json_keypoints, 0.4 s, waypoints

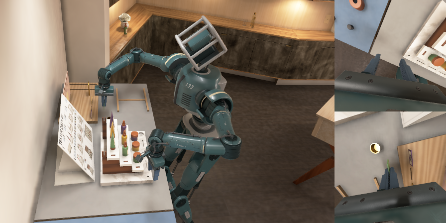R 465 -334 91, 3 2 -100, 97 -26 3, 2. L 418 342 149, 0 0 -100, 0 -100 0, 54. Base. Camera 860 1216 1188, -39 -72 -58, -91 41 10
{"right": {"points": [460.9, -336.3, 211.0, 454.4, -331.3, 90.7, 475.6, -337.0, 91.4]}, "left": {"points": [418.2, 342.1, 269.0, 418.3, 305.1, 149.0, 418.5, 379.2, 149.0]}, "base": [0.0, 0.0, 0.000]}

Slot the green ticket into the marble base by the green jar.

{"right": {"points": [398.7, -208.4, 234.8, 398.7, -199.8, 114.7, 418.1, -204.9, 116.0]}, "left": {"points": [418.4, 342.2, 268.7, 418.5, 305.3, 148.7, 418.8, 379.4, 148.8]}}
